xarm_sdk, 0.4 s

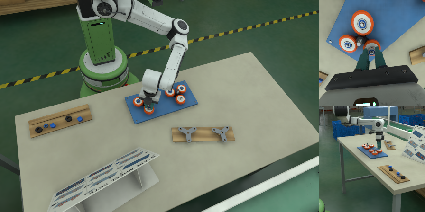R 693 85 67, 0 0 -100, 61 79 0, 21. Base. Camera 1234 -175 1041, -45 27 -85, 39 92 8
arm.set_servo_cartesian([693.2, 84.9, 66.7, 180.0, 0.1, 142.4])
arm.set_gripper_position(188)
base.move(0.0, 0.0, 0.0)

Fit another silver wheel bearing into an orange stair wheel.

arm.set_servo_cartesian([693.6, 84.7, 49.9, 179.9, 0.2, 142.4])
arm.set_gripper_position(0)
